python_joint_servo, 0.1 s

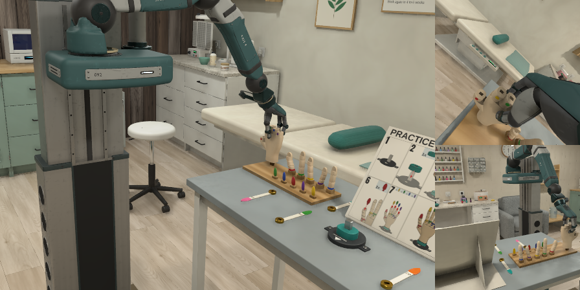R joints -90 72 75 -5 0, 46 673 134, 0 0 -100, 0 100 0, 24, tips 15 26 124, 21 65 125, 4 66 126. Torso joints 870. Base. Camera 1210 -385 587, -78 54 -31, 56 83 5
arm.servo_j([-1.570, 1.264, 1.307, -0.080, 0.004])
arm.gripper.move(0.024)
arm.move_thumb(0.015, 0.026, 0.124)
arm.move_index(0.021, 0.065, 0.125)
arm.move_middle(0.004, 0.066, 0.126)
torso.move(0.870)
base.move(0.000, 0.000, 0.000)

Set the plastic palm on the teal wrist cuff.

arm.servo_j([-1.568, 1.139, 1.444, -0.090, 0.003])
arm.gripper.move(0.009)
arm.move_thumb(0.016, 0.037, 0.121)
arm.move_index(0.021, 0.058, 0.123)
arm.move_middle(0.004, 0.063, 0.125)
